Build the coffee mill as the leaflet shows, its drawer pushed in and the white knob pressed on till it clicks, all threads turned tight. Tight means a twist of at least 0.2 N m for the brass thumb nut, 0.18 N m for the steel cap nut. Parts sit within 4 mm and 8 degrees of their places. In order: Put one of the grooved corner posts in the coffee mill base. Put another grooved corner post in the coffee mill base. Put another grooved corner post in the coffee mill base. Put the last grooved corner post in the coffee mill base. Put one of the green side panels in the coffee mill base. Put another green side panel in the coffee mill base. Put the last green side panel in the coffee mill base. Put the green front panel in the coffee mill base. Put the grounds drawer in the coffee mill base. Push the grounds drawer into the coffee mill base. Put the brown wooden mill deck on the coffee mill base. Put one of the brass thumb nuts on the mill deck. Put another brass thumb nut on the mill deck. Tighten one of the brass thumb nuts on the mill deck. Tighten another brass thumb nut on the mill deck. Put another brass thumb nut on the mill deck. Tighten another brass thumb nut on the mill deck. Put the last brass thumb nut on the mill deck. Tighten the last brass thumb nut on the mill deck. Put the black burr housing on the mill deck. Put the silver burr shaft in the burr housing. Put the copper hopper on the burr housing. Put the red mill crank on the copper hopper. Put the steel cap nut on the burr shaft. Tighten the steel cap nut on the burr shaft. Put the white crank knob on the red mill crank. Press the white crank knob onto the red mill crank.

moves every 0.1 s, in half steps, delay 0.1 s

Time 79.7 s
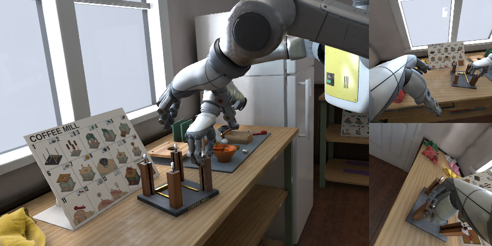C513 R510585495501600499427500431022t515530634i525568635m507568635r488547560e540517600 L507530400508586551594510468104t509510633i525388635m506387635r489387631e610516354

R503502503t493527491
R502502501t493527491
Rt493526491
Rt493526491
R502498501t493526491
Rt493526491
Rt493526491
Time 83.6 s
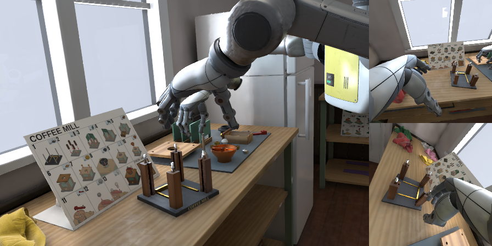C513 R504570532499600498410498457036t514524634i526577635m507576635r489544571e556504629 L507530400508586551594510468104t509510633i525388635m506387635r489387631e610517354

R487506611501526502500e551488552
R487506611501526502500e554486547
R487506611501526502500e553484544
R485508612501528502500
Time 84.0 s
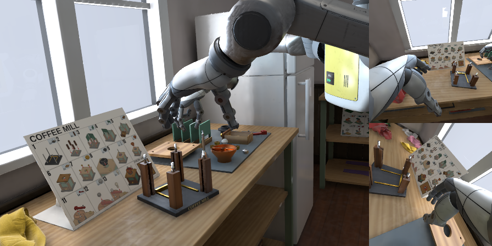C513 R501571556498600499403498475036t514524634i526577635m507576635r489544571e568502640 L507530400508586551594510468104t509510633i525388635m506387635r489387631e610516354

R485506612501528502500
R485504612502526501500
R485504612502526501500
R486506609501526502500
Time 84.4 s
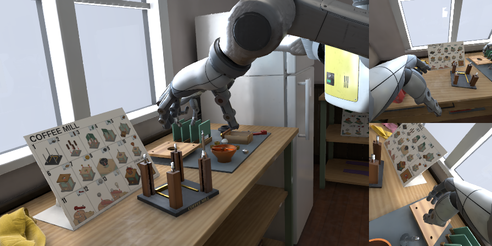C513 R497573580497600500400497495036t514524634i526577635m507576635r489544571e580499648 L507530400508586551594510468104t509510633i525388635m506387635r489387631e610516354

R487506611501526502500e533486516
R487506611501526502500
R484504610501526502500
R486504609501526502500
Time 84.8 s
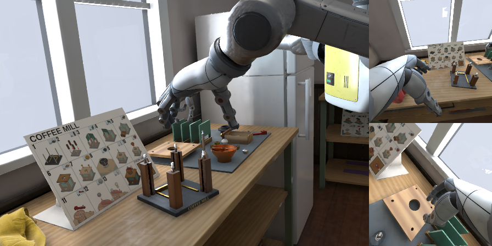C513 R493574604496600500401496515036t514524634i526577635m507576635r489544571e588496653 L507530401508586551594510468104t509510633i525388635m506387635r489387631e610516354

R486504609502526501500
R486506609502526501500
R484504610502528501500e500498500
R487506605501526502500
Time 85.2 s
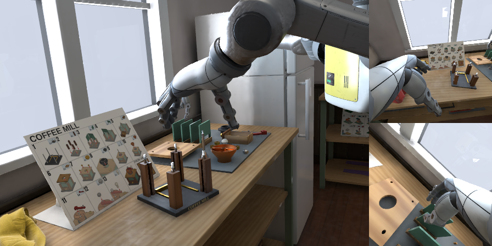C513 R490576628496600501406495533036t514524634i526577635m507576635r489544571e593496654 L507530401508586551594510468104t509510633i525388635m506387635r489387631e610516354

R489512584501520502500
R493516560502514501500
R495508528502508501500
R500500508
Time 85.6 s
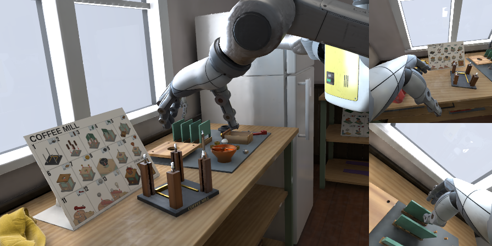C513 R487578646495600502412495547036t514524634i526577635m507576635r489544571e593497655 L507530401508586551594510468104t509510633i525388635m506387635r489387631e610516354

hold
R504498499
hold
hold
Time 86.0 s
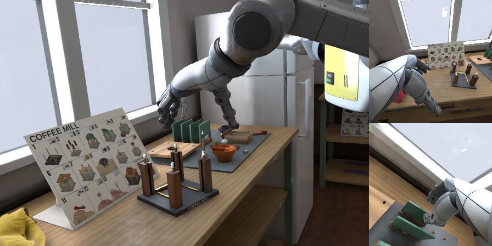C513 R487579648495600503413494549036t514524634i526577635m507576635r489544571e593497655 L507530401508586551594510468104t509510633i525388635m506387635r489387631e610516354

hold
R503500497
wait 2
Rt500499500
Rt500503500i499496500m500496500
Rt501504500i499495500m500495500
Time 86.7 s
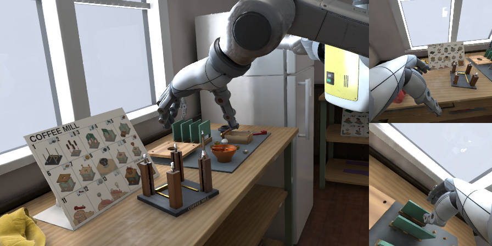C513 R487579647495600503413494549036t514524634i526577635m507576635r489544571e593497655 L507530401508586551594510468104t509510633i525388635m506387635r489387631e610516354

Rm500495500
Rt500503500i500497500
Rt500499500i501500500m499500500
Rt500506499i500496499m500496499r500500499
Rt500500501i500499500m500499500r500500501
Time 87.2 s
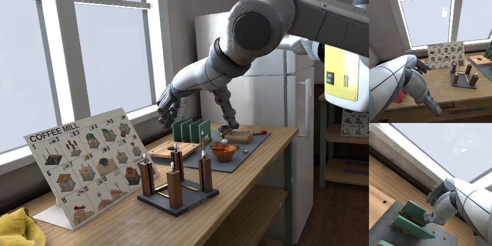C513 R487579647495600503413494549026t515529634i526572635m507571635r489544571e593497655 L507530401508586551594510468104t509510633i525388635m506387635r489387631e610516354

Rt500501500r500500501
Rt501511497i499495499m500496498r500500499
Rt500501500i500501500m500501500r500499500
R502504499i500501501r500500501
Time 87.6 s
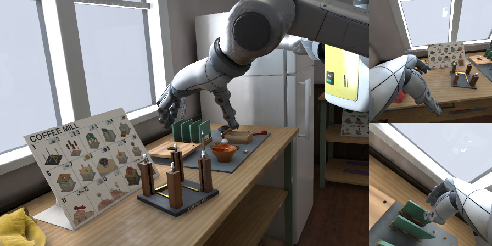C513 R487579647495600503413494549020t516533633i525569635m507569635r489544571e593497655 L507530401508586551594510468104t509510633i525388635m506387635r489387631e610516354

R502514499r500500501
R501526498i500501500
R501534498
R501536498
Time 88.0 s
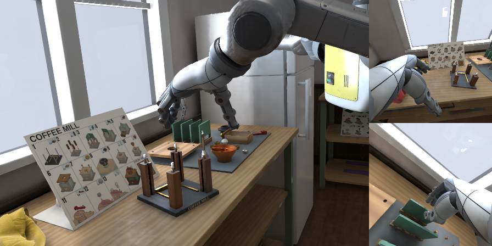C513 R487582647495600503413494549023t515531634i525570636m507570635r489543572e592499654 L507530401508586551594510468104t509510633i525388635m506387635r489387631e610516354

R502530499
R502516499
hold
R502498499
